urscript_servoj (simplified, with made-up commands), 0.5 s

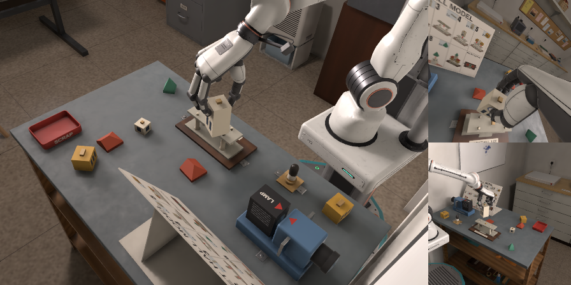R joints 31 -15 125 7 43 -39, 489 -184 209, 0 1 -100, 97 -24 -1, 47, tips 21 31 176, 34 99 178, 9 98 178, -14 61 79, -31 59 72. Torso joints 429. Camera 964 373 849, -44 -52 -73, -80 60 6
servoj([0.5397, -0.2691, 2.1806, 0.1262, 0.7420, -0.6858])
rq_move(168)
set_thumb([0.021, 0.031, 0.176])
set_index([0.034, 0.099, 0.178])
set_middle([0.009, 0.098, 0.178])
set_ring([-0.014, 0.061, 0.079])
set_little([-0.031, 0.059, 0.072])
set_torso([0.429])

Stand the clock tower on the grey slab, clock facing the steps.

servoj([0.7929, -0.1625, 2.1163, 0.3814, 0.9981, -1.4704])
rq_move(195)
set_thumb([0.022, 0.050, 0.172])
set_index([0.032, 0.089, 0.176])
set_middle([0.008, 0.088, 0.174])
set_ring([-0.014, 0.062, 0.079])
